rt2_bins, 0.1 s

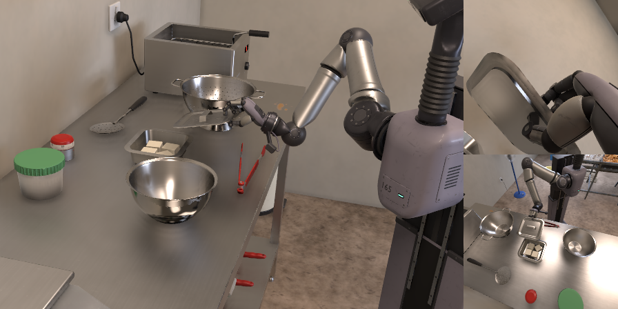R 275 -507 137, 71 -63 -31, 24 -21 95, 1, tips 16 26 91, 16 40 91, 6 39 54, -8 36 47. Camera 1123 830 765, -50 -75 -43, -85 53 6

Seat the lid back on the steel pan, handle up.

0 146 123 126 130 135 127 255 128 128 128 128 128 128 128 128 128 128 128 128
